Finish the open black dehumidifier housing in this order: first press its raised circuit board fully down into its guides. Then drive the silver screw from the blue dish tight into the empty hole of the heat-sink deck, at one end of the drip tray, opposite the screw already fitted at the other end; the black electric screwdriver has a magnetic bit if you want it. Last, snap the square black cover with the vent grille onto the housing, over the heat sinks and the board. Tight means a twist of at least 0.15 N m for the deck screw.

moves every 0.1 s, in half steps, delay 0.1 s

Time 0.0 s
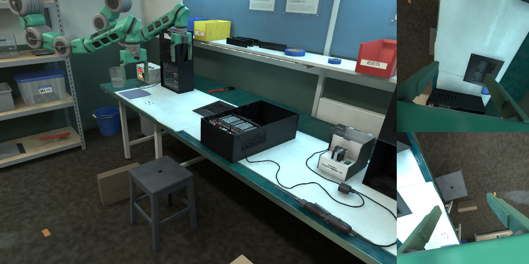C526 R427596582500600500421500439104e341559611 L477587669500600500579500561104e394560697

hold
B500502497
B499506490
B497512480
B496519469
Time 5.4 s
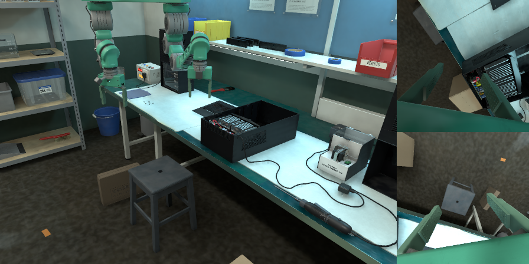C526 R400622576500600500404500526104e372586662 L504614582501600498600499493079e474589666

L531500460494462500460e515500467
L533502462496462498460e514498468
L534500460496462498460e514496468
L534500460496462498460e515496467
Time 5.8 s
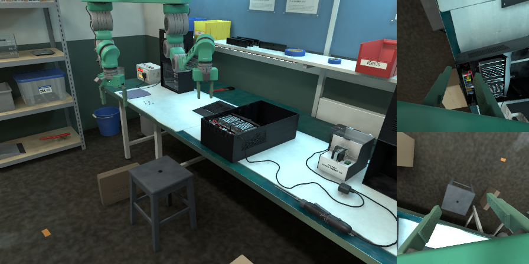C526 R401622576500600499404500526104e372587662 L511615574502600496598499519043e477589659

L534500460494462500461e515496469
L534502460494460500500e515496469
Re499492501 L533500462494462497500
L531500463496464498500
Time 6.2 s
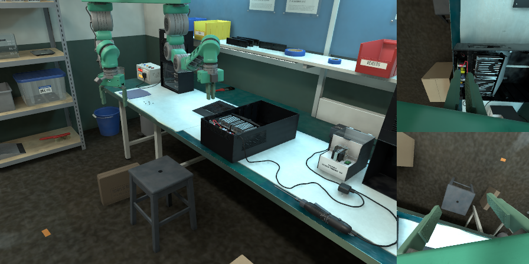C526 R401622576500600499404500526104e372587662 L517615566504600493590499544007e481588652

L524500470496472498500
L518502478497480500500
L509500489497490500500
hold
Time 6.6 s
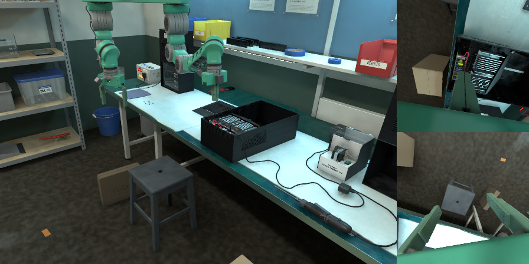C526 R401622576500600500404500526104e372586662 L522615561506600492581500559000e483588647

hold
hold
hold
L506520486503500500500
L512542472506500503500
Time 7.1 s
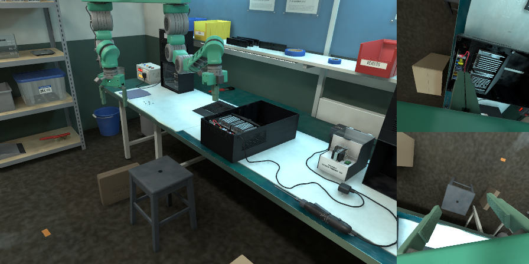C526 R401622576500600500404500526104e372586662 L522615561506599492580500559000e484588646

L522564456508500506500
L525572447510500507500
R500500500 L523574451508500506500
L517568462507500505500
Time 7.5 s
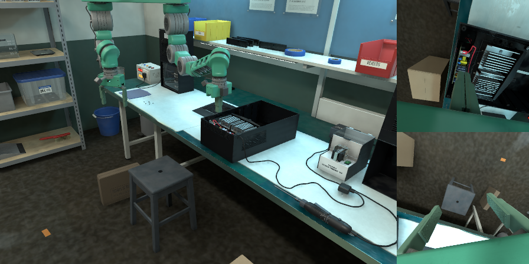C526 R401622576500600499404500526104e372586662 L526627552502600498580500559000e487588639

L512562478
L506558489
L502548496
L500540500
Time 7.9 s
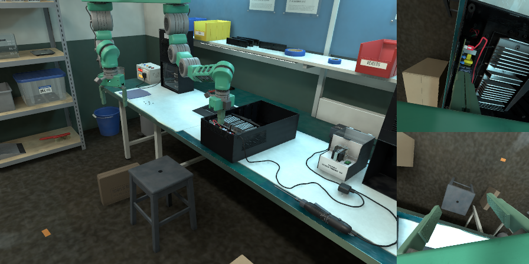C526 R400622576500600499404500526104e372586662 L528639548500600501580500560000e490589633

L500530500
L500526500
L500524500
L500526500
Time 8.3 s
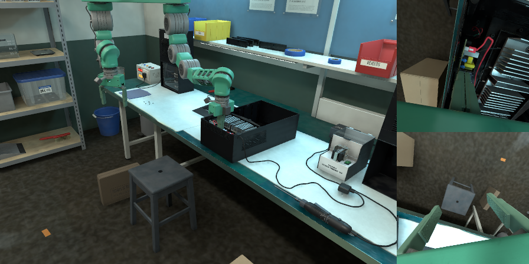C526 R400622576500600500404500526104e372586662 L528645548500600500580500559000e489591634

L500526500
L500526500
L501524501
L500522503
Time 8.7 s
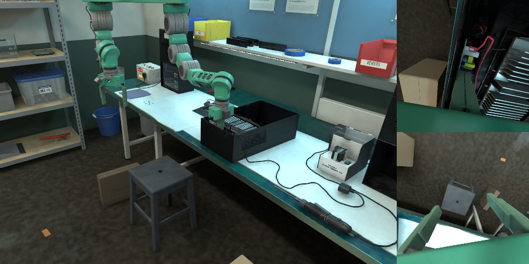C526 R400622576500600500404500526104e372586662 L528649548500600500580500560000e489593634

L500520503
L499520501501500501500
hold
hold
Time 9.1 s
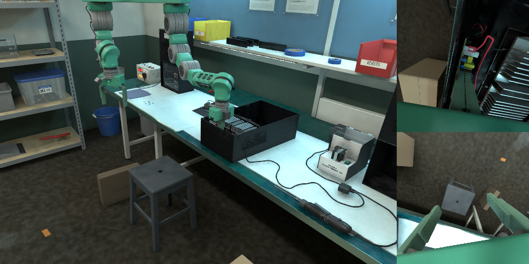C526 R401622576500600500404500526104e372586662 L528650548500600500580500560000e489593634

hold
L500490503
L500460506
L504422513500504500500
L509404522500508500500
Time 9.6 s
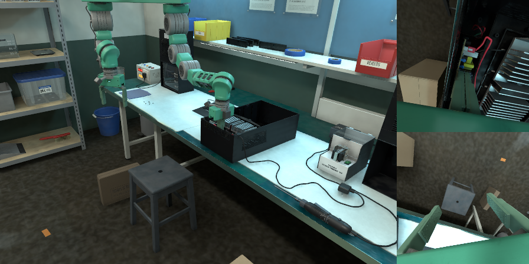C526 R400622576500600500404500526104e372586662 L528647548500600500580500559000e490593634

Re500502500 L514424547503520500500e499478525
L514456574504532502500
L515482593507538502500
L515494595507540502500
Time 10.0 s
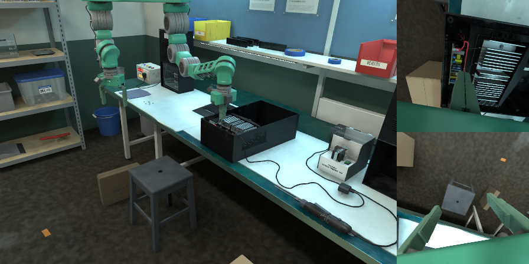C526 R401622576500600500404500526104e372586662 L530633556500600501587500549000e489589639

L515494593506540500500
L516494591506540500500
L518494593507540502500
L518494593507540502500
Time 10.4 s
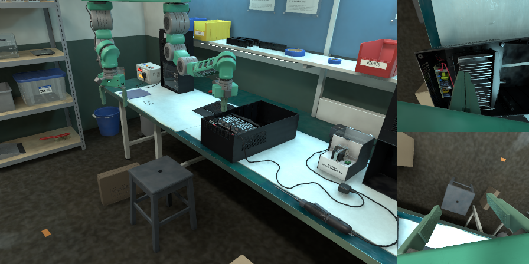C526 R400622576500600500404500526104e372586662 L533632575500600504597499525000e486591651

L518494593507540502500
L520496593506540500500
L523500590507540499500
L529504590509540498500
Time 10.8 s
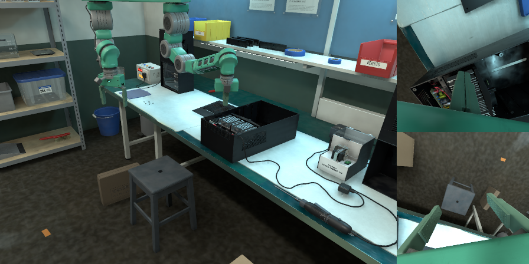C526 R400622576500600500404500526104e372586662 L536631592501600508600499498000e482590662

L533508586510540499500e480506537
L539510584510540496500
L545514581512540495500
L549516580513538493500
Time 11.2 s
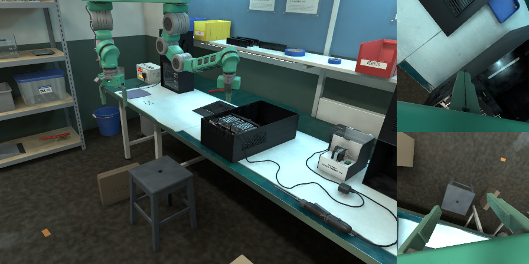C526 R400622576500600500404500526104e372587662 L543632609505599512596498472000e478591670

L552522577513538493500
L555524574513538491500
L557524573513536491500
L558524572512536489500
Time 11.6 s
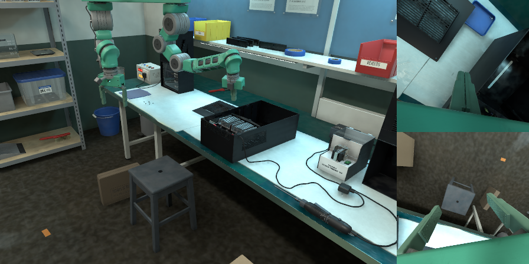C526 R400622576500600500404500526104e372587662 L553636624514597517585497448000e475592675

L560526570512536489500
L561526572512538489500
L562530570513538491500
L562536568513536491500
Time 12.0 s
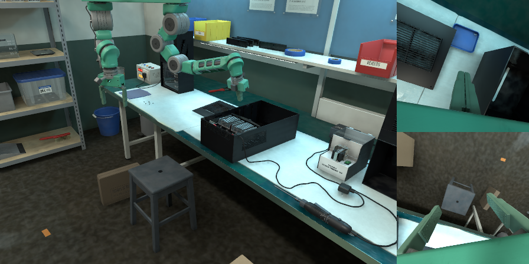C526 R400622576500600500404500526104e372587662 L564640638525595520570497428000e471595678

L566552559513534488500e490514507
L567568549510532488500e494514503
L562582532508526488500
L557586518506520489500
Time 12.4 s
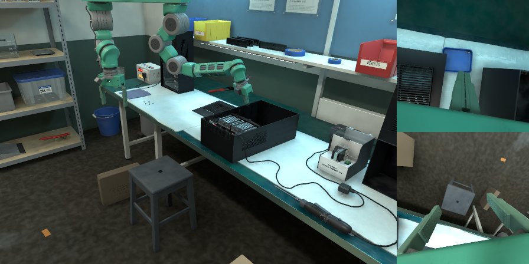C526 R400622576500600500404500526104e372587662 L577650650536591521551500414000e470597679

L545574507505514490500
L534556504503510492500
L517530501
hold
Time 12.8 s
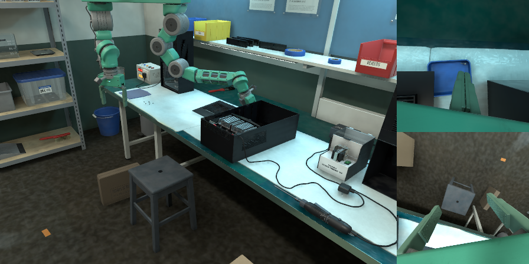C526 R400622576500600500404500526104e372587662 L586664653543588520541501409000e472601678

hold
hold
hold
L514506506
L528512512
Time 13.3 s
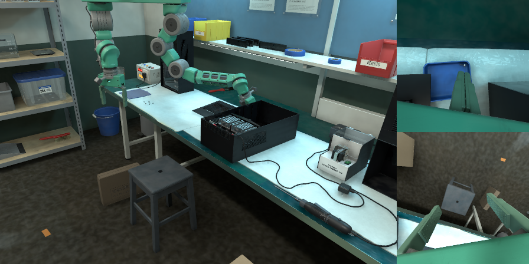C526 R400622576500600500404500526104e372587662 L587666653544587520541500409000e472602678

L536516516
L533514513
L521512508
L510510505
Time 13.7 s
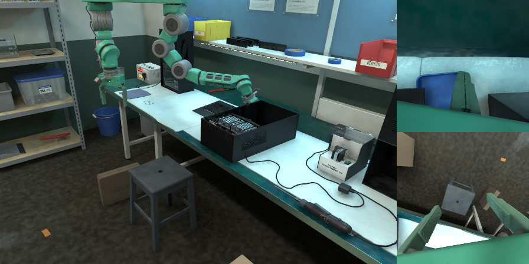C526 R401622576500600500404500526104e372587662 L593669655544588520541500409000e477602676

L501508501
L500506500
L500506500
hold
hold
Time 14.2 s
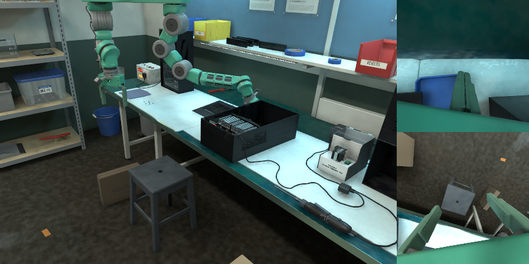C526 R400622576500600500404500526104e372587662 L594670656544587520541500409000e478603676

hold
L497504500
L496504498499500501500
L496504498498500504500
L496506498
L496506498498500504500
L494506497
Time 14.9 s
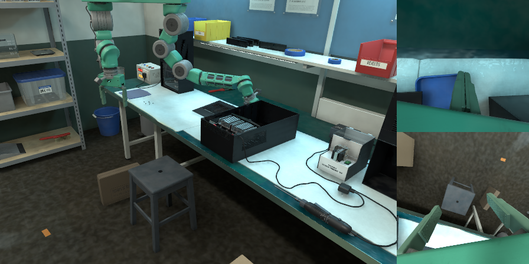C526 R401622576500600500404500526104e372587662 L594670656543588519541500409000e478603676

L493506498498500504500
L493506498498500504500
L494506500498500504500
L496504498498500504500
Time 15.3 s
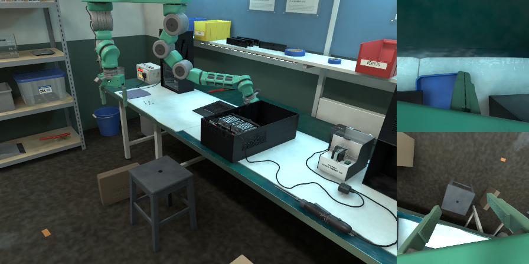C526 R401622576500600500404500526104e372587662 L593670655542589519541500409000e478602676

L494504500498500504500
L493504498498500504500
hold
L496504498498500504500
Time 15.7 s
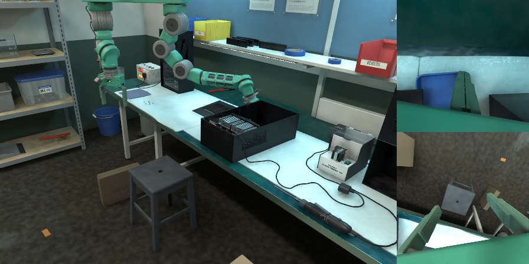C526 R401622576500600500404500526104e372587662 L592670655540590518541500409000e479602676

hold
L497504500497500503500
L497502500497500503500
L496502498
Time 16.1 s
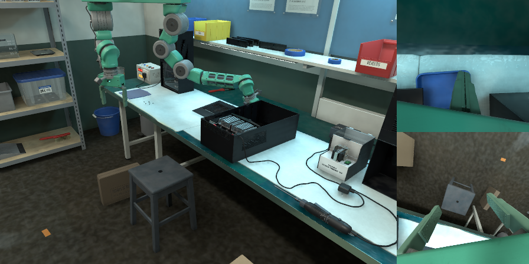C526 R401622576500600500404500526104e372587662 L592670655538591517541500409000e479602676

L497502500500500503500
L497502500
hold
hold
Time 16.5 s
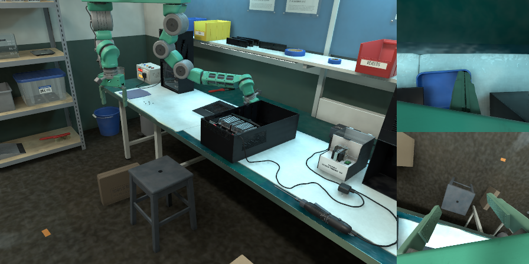C526 R401622576500600500404500526104e372587662 L592671655537592516540500409000e480602675

L497502500499500501500
L496504498498500504500
L496504498497500506500
L494504500497500506500
L494502500497500506500
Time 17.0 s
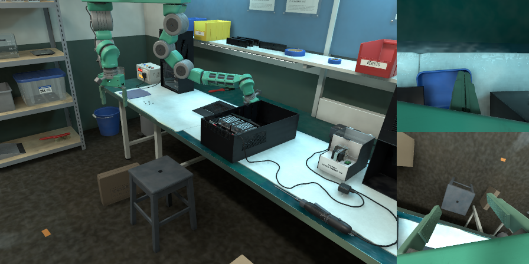C526 R401622576500600500404500526104e372587662 L591671654535593515540500409000e480602675

L494502500497500506500
L496502498497500506500
L494502500498500507500
L493502498498500507500
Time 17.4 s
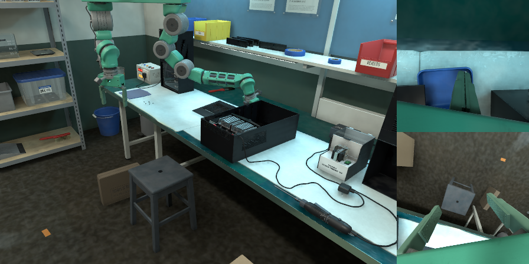C526 R400622576500600500404500526104e372587662 L590671654531594513540499409000e481602675

L493502498497500506500
L493502501497500506500
L493502501497500506500
L494502503
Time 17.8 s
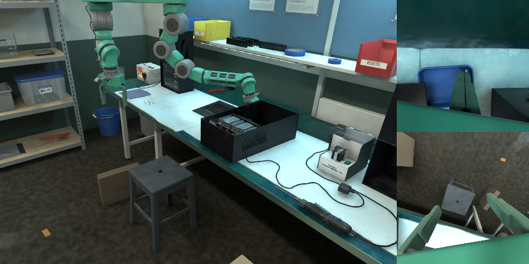C526 R400622576500600500404500526104e372587662 L589671654528595512540499408000e481601675

L494502500498500504500
L493502501498500507500
L494500500498500507500
L496500501497500506500
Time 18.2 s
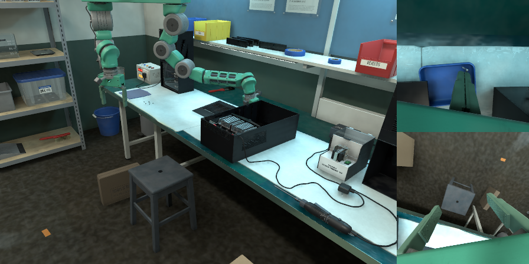C526 R400622576500600500404500526104e372587662 L587672654524596510540500408000e482601675

L496500501497500506500
L497500500
hold
hold
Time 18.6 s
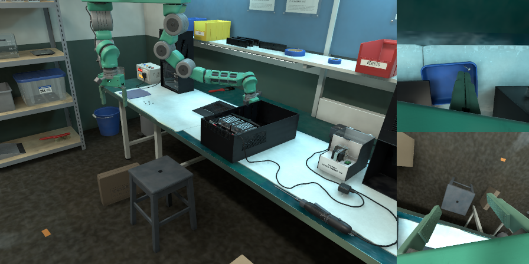C526 R400622576500600500404500526104e372587662 L586672654521597509540500409000e483600675

hold
hold
L500494500500508497500
L501486499500516494500
L503484500500522494500
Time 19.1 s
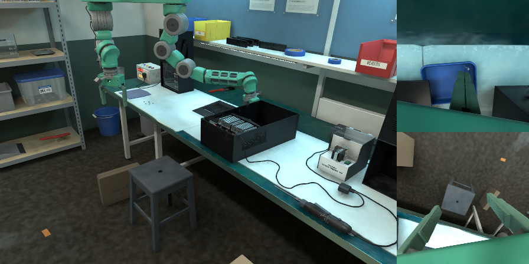C526 R401622576500600500404500526104e372587662 L587672654521597509539500408000e483600675

L506488500500526494500
L510492499500532492500
L510496499499536490500
L510498499499536490500
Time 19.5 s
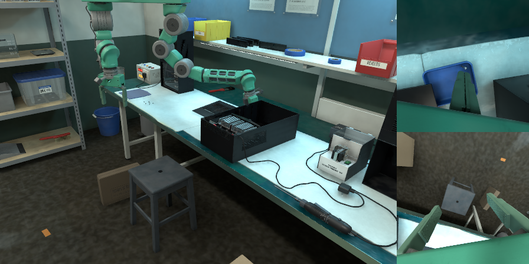C526 R401622576500600500404500526104e372587662 L588669654527596505523498403000e480600676

L511500498499538490500
L513498496500538489500
L511498498500538489500
L509498498499538490500
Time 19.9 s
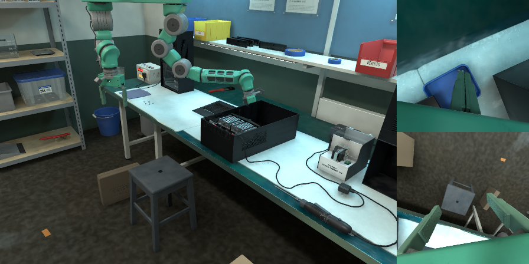C526 R400622576500600500404500526104e372587662 L590669654534594497497497400000e477601677

L509500498499538490500
L509498498500536492500
L507500496500532492500
L507500496499526493500
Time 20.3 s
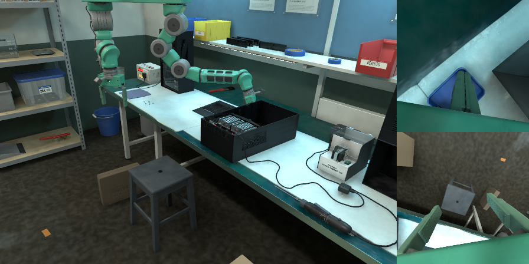C526 R400622576500600500404500526104e372587662 L592668653537592488472498404000e475602678

L504502499499518496500
L504502499499514496500
L506504497500510497500
L503506497500508497500
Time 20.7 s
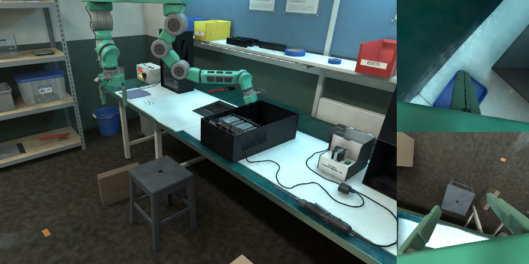C526 R400622576500600500404500526104e372587662 L593669653539590482459499409000e475605678

L501506499500506497500
L500506500
L500506500500502500500
hold
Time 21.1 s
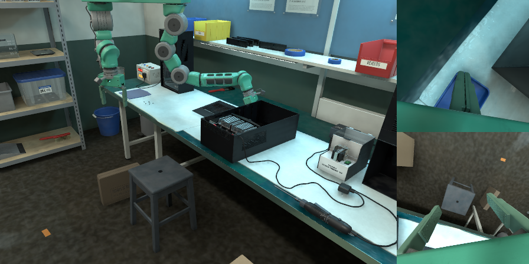C526 R400622576500600500404500526104e372587662 L593670652540590480455500411000e474611678

hold
hold
L496506498
L492506500
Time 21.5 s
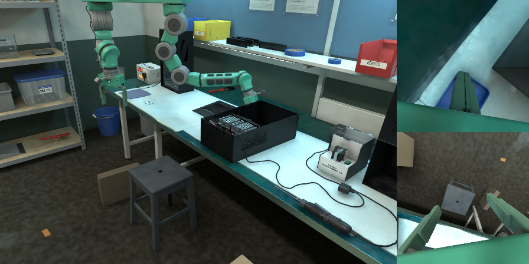C526 R400622576500600500404500526104e372587662 L593670652539590480454500411000e475611678

L489506500
L489506500
L490506501
L491506502
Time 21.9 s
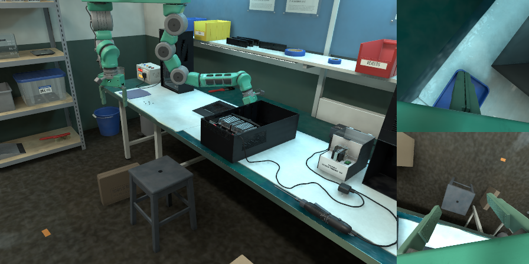C526 R400622576500600500404500526104e372587662 L592670652539590480454500411000e473612678

L493506501
hold
hold
hold
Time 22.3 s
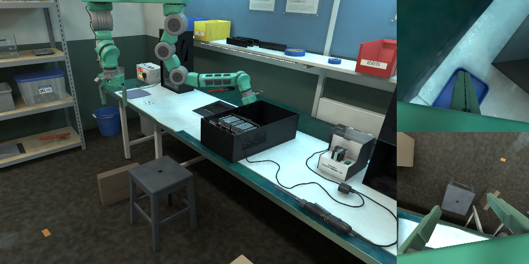C526 R400622576500600500404500526104e372587662 L591670652539590480454500411000e472612679

L496504501501500504500
L491506502503500506500
L491506502504500507500
L491506502504500507500
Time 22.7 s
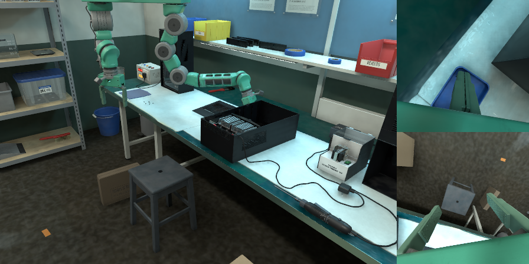C526 R400622576500600500404500526104e372587662 L590670652538590480454500411000e473612678

L493506504505500509500
L493506504505500509500
L493504504504498510500
L491504505502498509500
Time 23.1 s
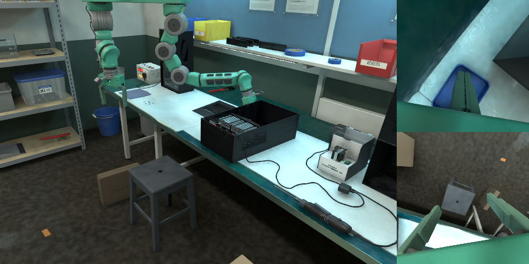C526 R401622576500600500404500526104e372587662 L589671653534593483454501411000e474611678

L493504504504500507500
L494504505504500507500
L493504504505500509500
L494504505505500509500
